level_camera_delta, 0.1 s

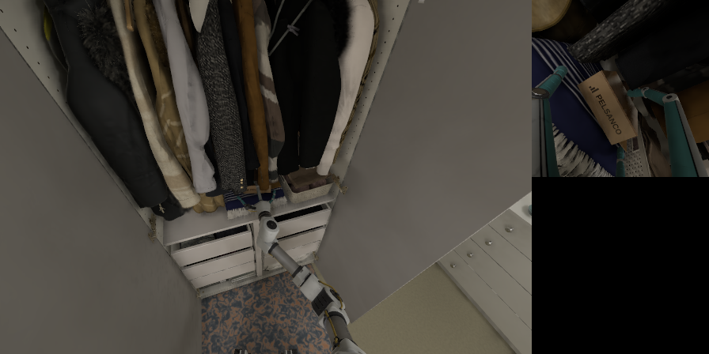R -60 864 771, -25 8 97, 83 -50 25, 157, tips 0 -112 193, 19 11 199, -105 60 188. Base. Head 0 46. Camera 1001, 0 72 70, 100 0 0

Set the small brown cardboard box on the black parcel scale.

R499502527500500500501t500500500i500500500m500500500 B500500500 E499500
